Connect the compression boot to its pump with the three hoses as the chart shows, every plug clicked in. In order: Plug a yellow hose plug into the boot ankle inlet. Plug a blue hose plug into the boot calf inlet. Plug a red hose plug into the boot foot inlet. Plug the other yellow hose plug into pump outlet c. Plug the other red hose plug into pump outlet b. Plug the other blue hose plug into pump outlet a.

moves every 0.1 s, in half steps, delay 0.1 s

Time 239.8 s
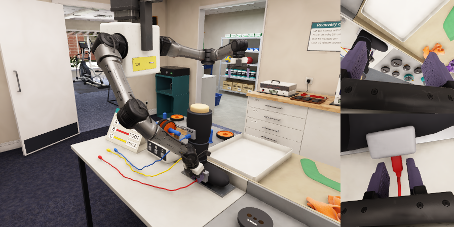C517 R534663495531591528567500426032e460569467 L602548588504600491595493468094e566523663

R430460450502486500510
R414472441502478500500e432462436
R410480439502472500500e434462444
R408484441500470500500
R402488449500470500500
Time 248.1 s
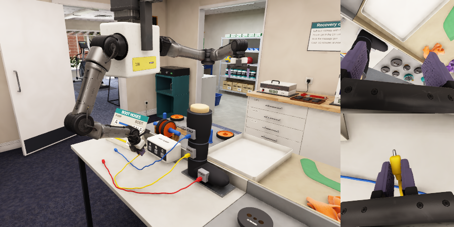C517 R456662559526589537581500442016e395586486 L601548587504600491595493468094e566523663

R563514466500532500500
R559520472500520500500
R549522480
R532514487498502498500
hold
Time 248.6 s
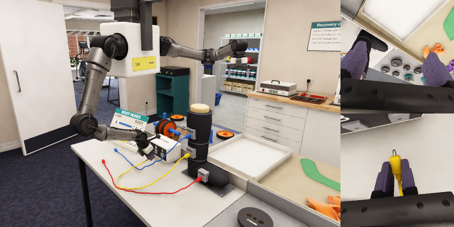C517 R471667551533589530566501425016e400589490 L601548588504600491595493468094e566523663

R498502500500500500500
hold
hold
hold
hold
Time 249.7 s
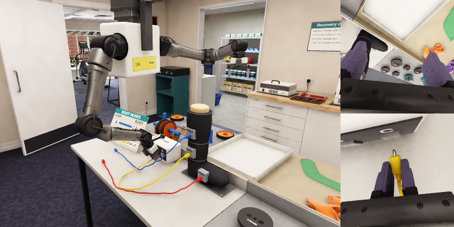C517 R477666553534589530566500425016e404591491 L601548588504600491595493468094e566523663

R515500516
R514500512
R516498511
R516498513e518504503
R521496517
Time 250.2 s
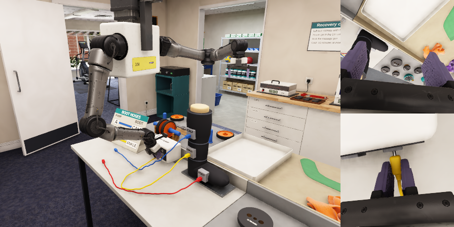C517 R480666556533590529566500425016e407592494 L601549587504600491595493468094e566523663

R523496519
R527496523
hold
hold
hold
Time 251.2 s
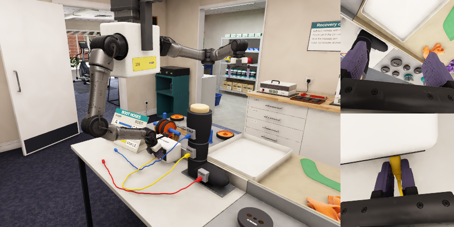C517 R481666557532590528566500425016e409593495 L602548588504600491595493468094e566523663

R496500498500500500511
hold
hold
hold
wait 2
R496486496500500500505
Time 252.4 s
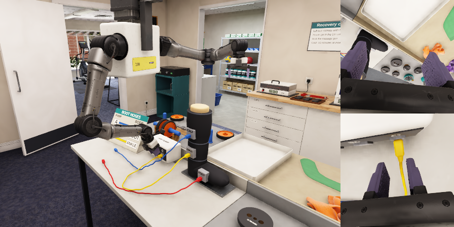C517 R474658554531590530569500428032e403589488 L602548588504600491595493468094e566523663

R422502491500460500500
R424504495502460500500
R422506495502460502500
R422506495500460502500
R422506495500460500500
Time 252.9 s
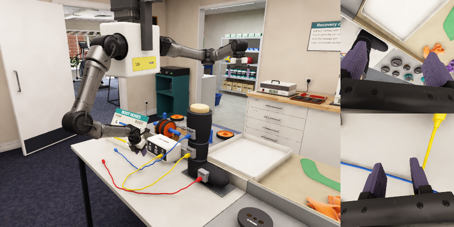C517 R453658551519590539589500455042e398581475 L601549588504600491595493468094e566523663

R420506495500460500500
R422506493500460500500
R422506495502460500500
R422508495502460500500
R420508493500460500500
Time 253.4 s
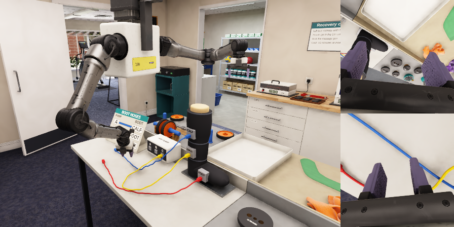C517 R432659550505590543599500489042e397576468 L601548587504600491595493468094e566523663

R422506493500462502500
R422506495500462502500
R422506493500460500500
R422506493500460500500
R430506494500464500500
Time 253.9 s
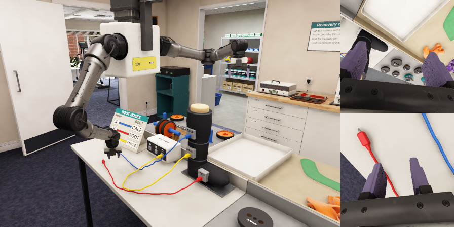C517 R412661548489590542597500525042e397573464 L601548588504600491595493468094e566523663

R446504496500472500500
R466502497500482500500
R484500497
hold
hold
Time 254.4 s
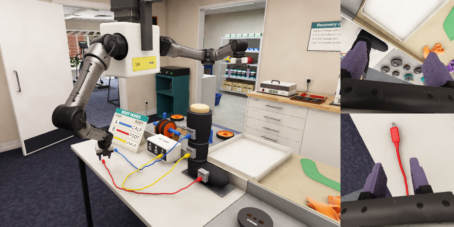C517 R399662546480590539589500545042e396572464 L601548588504600491595493468094e566523663

hold
R496510514500500502490
R489522528
R482532547
R476540549
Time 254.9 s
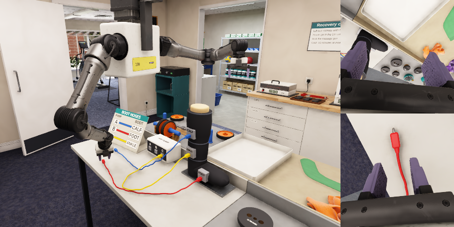C517 R398665550479590539589501545038e397574466 L602548588504600491595493468094e566523663

R481546543
R487546530
R493538516
R496526506
R498512500
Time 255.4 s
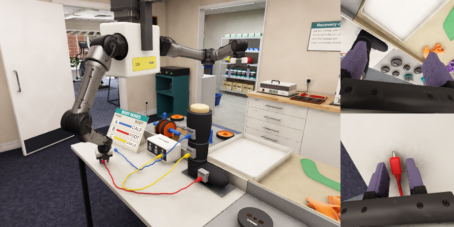C517 R394676559479590539589501545032e397582477 L601548588504600491595493468094e566523663

R500504500
hold
R500500500500500500468
hold
hold
hold
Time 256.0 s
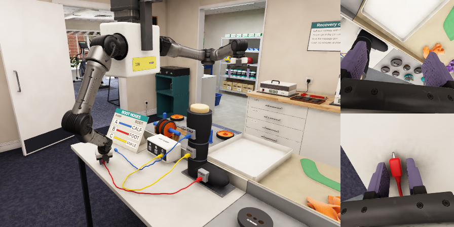C517 R394677559480590539589501545027e397583478 L601548588504600491595493468094e566523663

hold
hold
hold
hold
R502476500500504500500
R506454500500512500500
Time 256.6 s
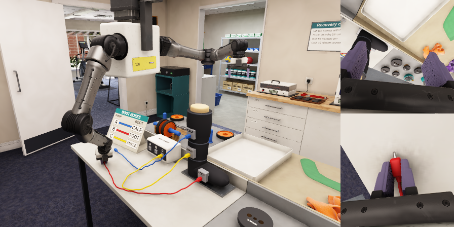C517 R394677559480590539589501545016e397583478 L601548588504600491595493468094e566523663

R518446501500522500500
R534452505500532500500
R552466506500538498500
R564482506500540498500
R568492506500540500500
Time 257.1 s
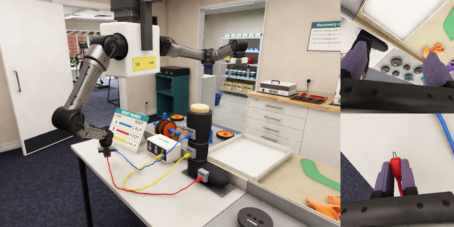C517 R402665560490590543598500521016e390578474 L601549587504600491595493468094e566523663

R572494508502538500500
R570494506500538500500e498506512
R570494504500538500500e497508516
R570494506500540498500e493510520
R568494506500540498500e491512524
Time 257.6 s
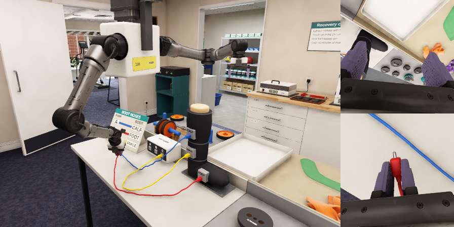C517 R421663561505590544599501486016e388579477 L602548587504600491595493468094e566523663

R570494506500538500500e493512528
R568496504500538500500e493512532
R570496504500538500500
R568498504498538500500
R570498504498538500500
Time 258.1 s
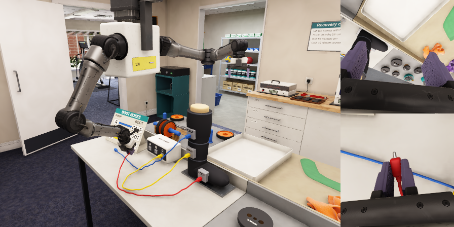C517 R439662562520590539588501453016e387582485 L601549588504600491595493468094e566523663

R568502504500540498500
R568506502500540498500
R566512504500536500500
R560520504500522500500
R550524502500510500500
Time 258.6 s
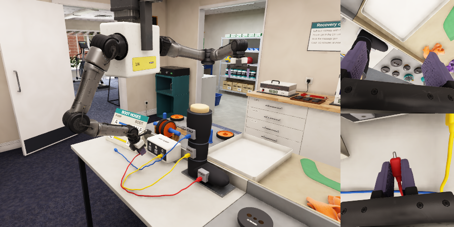C517 R457664563532590530568501426016e387587497 L601549588504600491595493468094e566523663

R530516499
hold
hold
R498500500
hold
R506500504
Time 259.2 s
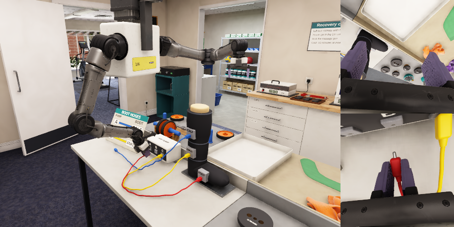C517 R462667563533590530566500425016e392590500 L601548587504600491595493468094e566523663

R520498509498500500500
R529498515
R529498517
R523498517
R519500515
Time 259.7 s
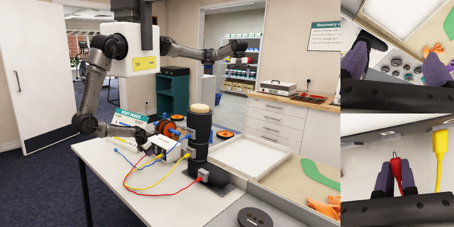C517 R466667566533590529566500425016e395592503 L601548588504600491595493468094e566523663

R514500514
R512500512
R514498512
R517498517
R521498519
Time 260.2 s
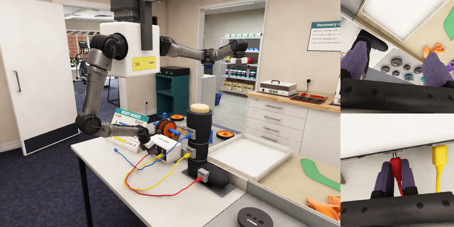C517 R470666569533590528566500425016e398593506 L601549587504600491595493468094e566523663

R523498521
R525498523
hold
hold
hold
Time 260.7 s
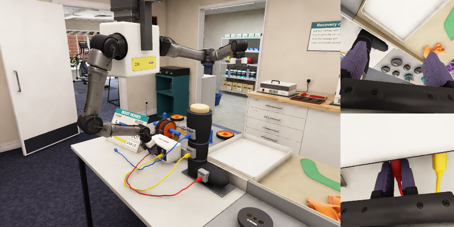C517 R471666570532591527566500425016e400594508 L601549587504600491595494468094e566523663

R506498508502500498500
R498500500500500498500
R496500498500500500500
R496500498
hold
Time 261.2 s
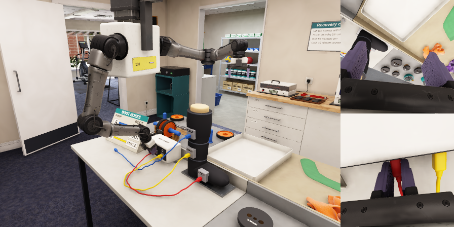C517 R471666570532591527566499425016e399594507 L602548588504600491595493468094e566523663

hold
R496500498500500500511
hold
hold
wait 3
R496486496500500500505
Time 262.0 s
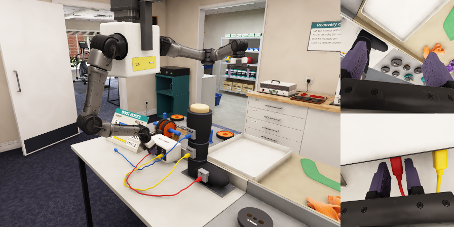C517 R470666570532591528566499425027e399594507 L601548587504600491595493468094e566523663

R486462488
R467452483500494500500
R447462484500486500500
R438478492500476500510
R440492504500466500500
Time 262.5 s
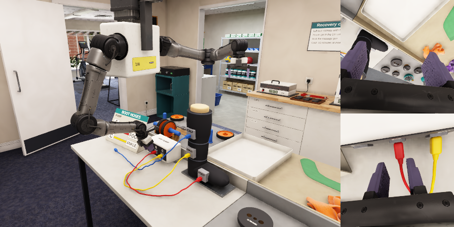C517 R464658567531591529569499428032e393591501 L601548587504600491595493468094e566523663

R448500512500462500500
R450504516502460500500
R449504520502460502500
R451504520500460502500
R453504524500460500500
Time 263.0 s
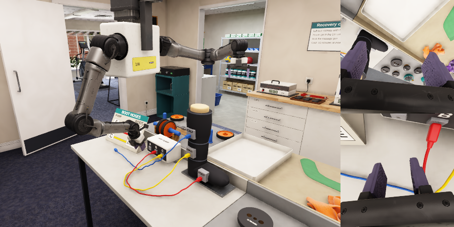C517 R450658569519591538589500454042e393588492 L601549587504600491595493468094e566523663

R451506524502460500500e523502481
R451506522502460500500
R451506522502460502500
R451506524500460502500
R453506522500462500500
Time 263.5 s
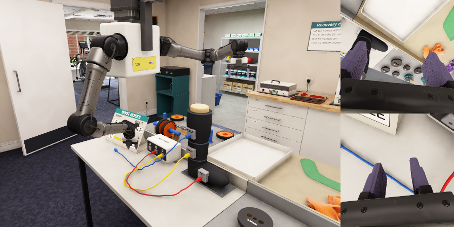C517 R437659575504590543599500489042e398588488 L601548587504600491595493468094e566523663

R453506524502462500500
R453506522502460500500
R453506522500460502500
R451504522500460502500
R451504524502460500500
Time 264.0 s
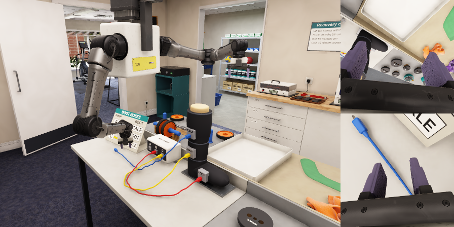C517 R424661581489590542597500525042e404590490 L601548587504600491595493468094e566523663

R453506522502460500500
R459506517500466500500
R468504515500472500500
R476502509500482502500
R490500504500492502500
